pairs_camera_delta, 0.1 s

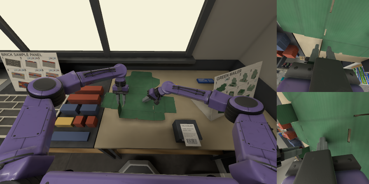R 44 62 746, -67 42 61, 73 49 47, 0. L -116 69 670, -4 91 42, 100 6 -5, 28. Base. Head 2 50. Camera 1425, 0 -65 -76

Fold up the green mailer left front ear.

R: position x=-1 y=+6 z=+5 rotation rx=-0.5 ry=+0.2 rz=-0.6 | L: position x=+1 y=-17 z=-11 rotation rx=+3.0 ry=+4.3 rz=+4.3 | base forward=+0 left=+0 turn_left=+0.0 | head pan=+0.0 tilt=-0.1
